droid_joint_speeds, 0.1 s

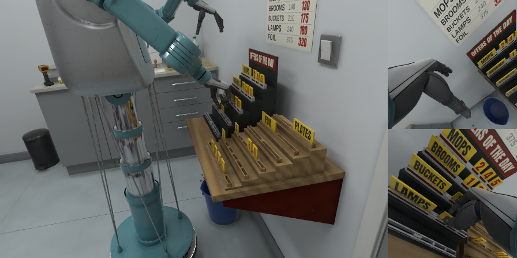R joints 46 17 -93 91 3 -78 98, 415 -35 110, 8 0 -100, 99 -11 8, 5, tips 15 33 125, 16 61 126, 7 44 70. L joints 48 46 -38 129 43 -101 53, 432 220 398, 0 0 -100, -100 0 0, 96, tips 15 12 123, 21 -106 124, 4 -106 125. Torso joints 543. Base. Camera 164 -1015 479, 11 90 -42, 98 -16 -9

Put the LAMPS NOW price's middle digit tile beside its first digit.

[0.04, 0.21, 0.07, 0.38, 0.05, -0.17, -0.07, 0.95, 0.000, 0.000, 0.000, 0.000, 0.000, 0.000, 0.000, -0.010, -0.002, 0.00, -0.01, 0.00, 0.00, 0.00, 0.00, 0.00, 0.00, 0.000, 0.000, 0.000, 0.000, 0.000, 0.000, 0.000, 0.000, 0.000, 0.000, 0.000, 0.000, 0.00]
